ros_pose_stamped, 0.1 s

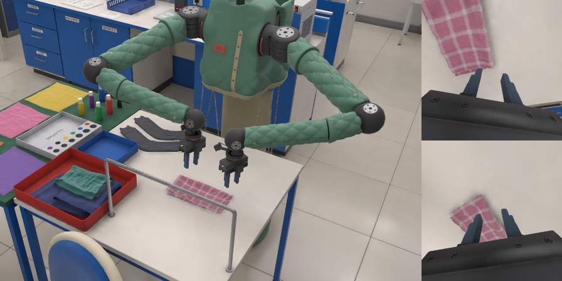R 599 75 77, 9 0 -100, -94 32 -8, 40. L 621 281 78, 0 -2 -100, -91 42 -1, 40. Base. Camera 1940 863 1242, -74 -38 -56, -48 87 4
right_pose: {position: {x: 0.5992, y: 0.0754, z: 0.0771}, orientation: {x: -0.582, y: 0.812, z: -0.026, w: 0.035}}
right_gripper: {position: 0.0401}
left_pose: {position: {x: 0.6214, y: 0.2805, z: 0.0782}, orientation: {x: 0.540, y: -0.842, z: 0.007, w: 0.003}}
left_gripper: {position: 0.0397}
base: {forward: 0.0000, left: 0.0000, turn_left: 0.000}

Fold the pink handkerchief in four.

right_pose: {position: {x: 0.5991, y: 0.0835, z: 0.0816}, orientation: {x: -0.527, y: 0.848, z: -0.028, w: 0.045}}
left_pose: {position: {x: 0.6377, y: 0.2867, z: 0.0845}, orientation: {x: 0.480, y: -0.877, z: 0.005, w: 0.020}}
